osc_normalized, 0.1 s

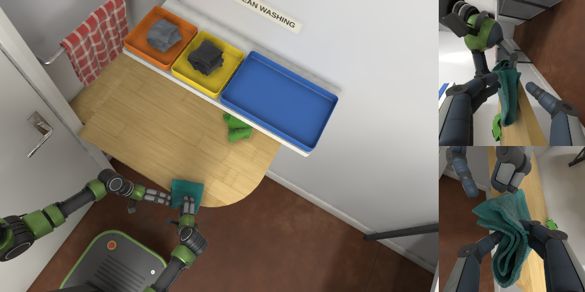R 469 -129 22, 74 49 -45, 54 -5 84, 15, tips 0 -15 145, 12 17 146, -12 16 146. L 427 -60 23, 28 -93 -24, -7 23 -97, 45, tips 0 32 145, 12 -31 147, -12 -30 147. Base. Camera 256 -249 1284, 36 9 -93, 50 -86 11

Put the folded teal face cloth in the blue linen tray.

[0.000, 0.000, 0.000, 0.000, 0.000, 0.000, 0.78, 0.000, 0.000, 0.000, 0.000, 0.000, 0.000, 0.000, 0.000, 0.000, 0.004, -0.026, -0.005, 0.000, 0.000, 0.000, 0.27, 0.000, 0.000, 0.000, 0.000, 0.000, 0.000, 0.000, 0.000, 0.000, 0.000, 0.000, 0.000]
